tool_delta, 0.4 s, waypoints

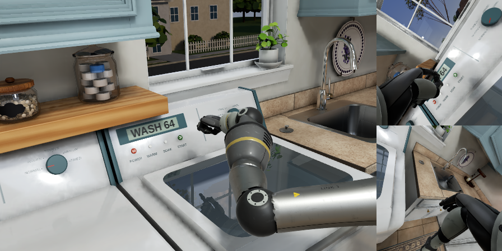R 638 330 850, 0 100 0, 20 0 98, 81, tips 13 -10 103, 18 89 104, 3 90 105, -11 90 102, -24 88 86. L 31 399 993, -50 82 28, 45 52 -73, 0, tips 27 -65 80, 24 -92 102, 4 -34 53, -8 -32 49, -18 -31 45. Camera 1499, -2 34 94, 100 5 0

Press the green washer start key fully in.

R500500501 L491514466500500500500t500500500i500500500m500500500r500499500l500500500
